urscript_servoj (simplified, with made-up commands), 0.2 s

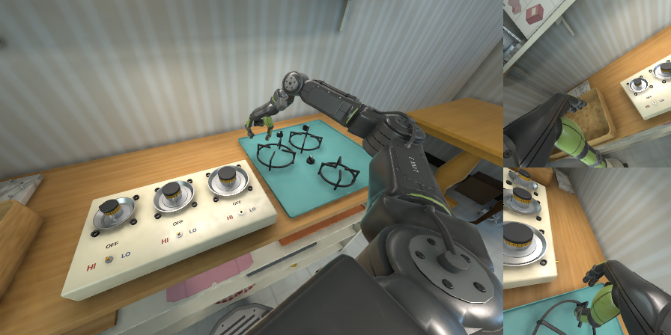R joints 87 63 -76 77 102 -69 -27, 556 -365 1004, -1 0 -100, 77 63 -1, 47, tips 15 16 124, 23 78 125, 6 78 125, -10 40 66, -21 39 59. L joints 27 122 18 102 122 -89 20, 304 387 1289, 0 0 -100, -100 0 0, 96, tips 15 12 123, 21 -106 124, 4 -106 125, -13 -107 122, -28 -104 102. Torso joints 387. Base. Head -32 43. Camera 91 -44 1362, 62 -38 -68, -52 -85 0
right: servoj([1.5260, 1.0973, -1.3190, 1.3520, 1.7859, -1.1956, -0.4645])
right: rq_move(131)
right: set_thumb([0.015, 0.016, 0.124])
right: set_index([0.023, 0.078, 0.125])
right: set_middle([0.006, 0.078, 0.125])
right: set_ring([-0.010, 0.040, 0.066])
right: set_little([-0.021, 0.039, 0.059])
left: servoj([0.4711, 2.1280, 0.3213, 1.7740, 2.1306, -1.5620, 0.3423])
left: rq_move(0)
left: set_thumb([0.015, 0.012, 0.123])
left: set_index([0.021, -0.106, 0.124])
left: set_middle([0.004, -0.106, 0.125])
left: set_ring([-0.013, -0.107, 0.122])
left: set_little([-0.028, -0.104, 0.102])
set_torso([0.387])
set_base([0.000, 0.000, 0.0000])
set_head([-0.5503, 0.7502])

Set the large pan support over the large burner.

right: servoj([1.4875, 1.1069, -1.2823, 1.1643, 1.8274, -1.2355, -0.6480])
right: rq_move(130)
left: servoj([0.4701, 2.1291, 0.3217, 1.7733, 2.1308, -1.5622, 0.3419])
